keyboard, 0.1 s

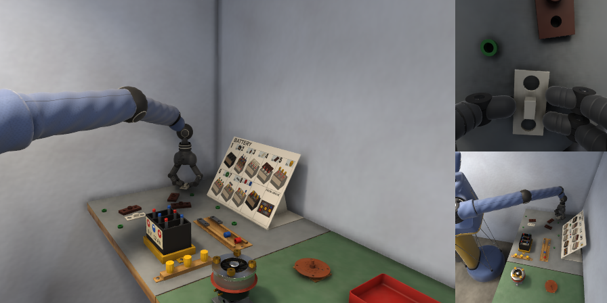R -193 535 1549, 0 100 0, -97 0 24, 29, tips 0 -28 159, 15 24 159, -15 24 160. Base. Camera 558, 0 23 97, 100 -1 0

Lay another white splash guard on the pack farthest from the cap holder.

> s2 x15
